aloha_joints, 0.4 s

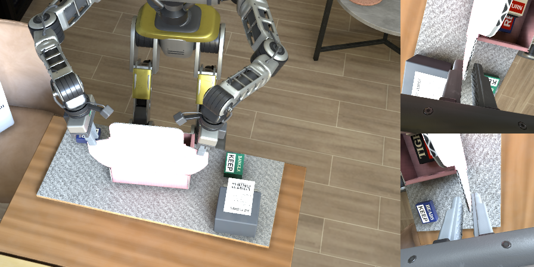R joints 92 23 -77 55 93 -97 -57, 582 -155 227, 0 18 -98, 100 0 0, 14. L joints 86 20 -63 55 81 -103 -56, 580 144 226, 0 -17 -98, -100 0 0, 14. Torso joints 344. Base. Camera 1572 206 1587, -61 -4 -79, -10 99 3
[1.502, 0.351, -1.105, 0.967, 1.409, -1.799, -0.975, 0.12, 1.610, 0.407, -1.350, 0.964, 1.617, -1.689, -1.000, 0.12, 0.344, 0.000, 0.000, 0.000]

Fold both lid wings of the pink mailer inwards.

[1.454, 0.360, -1.110, 0.989, 1.392, -1.761, -0.975, 0.09, 1.564, 0.410, -1.352, 0.974, 1.600, -1.654, -1.001, 0.09, 0.344, 0.000, 0.000, 0.000]
